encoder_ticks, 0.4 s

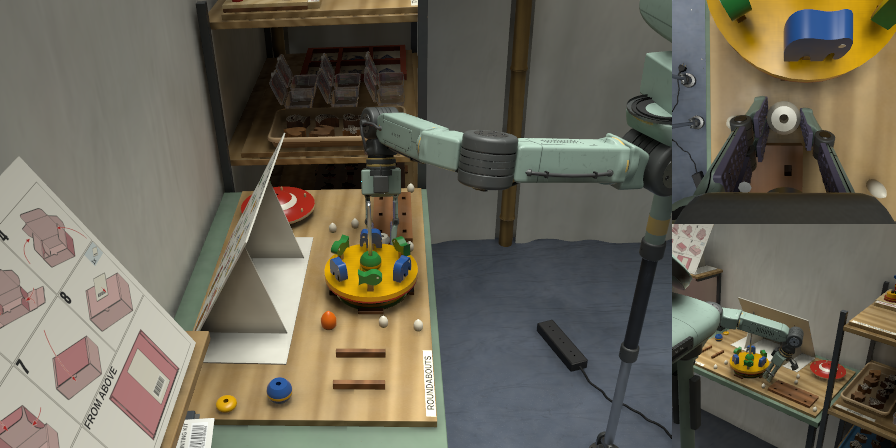R joints -16 103 101 93 88 100 26, 723 -169 54, 8 40 -91, 98 -18 0, 34. Torso joints 608. Base. Camera 935 1151 916, -7 -85 -53, -99 12 -6
1862,3218,3192,3104,3051,3191,2347,34,608,0,0,2048

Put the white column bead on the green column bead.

1786,3287,3095,3153,3019,3193,2572,28,608,0,0,2048
